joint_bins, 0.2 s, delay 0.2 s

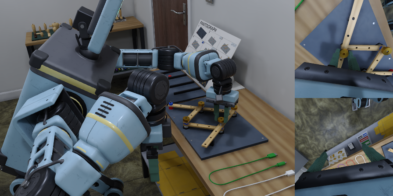R joints 143 81 -79 126 -68 114 -130, 349 -384 231, 0 -1 -100, 0 100 -1, 110. L joints 114 10 -76 69 79 -99 116, 596 38 71, 0 0 -100, -86 51 0, 26. Torso joints 345. Base. Camera 386 -996 744, -6 88 -48, 100 3 -8

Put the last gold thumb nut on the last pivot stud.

128 128 128 128 128 128 128 255 127 128 128 128 127 129 128 0 128 128 128 128
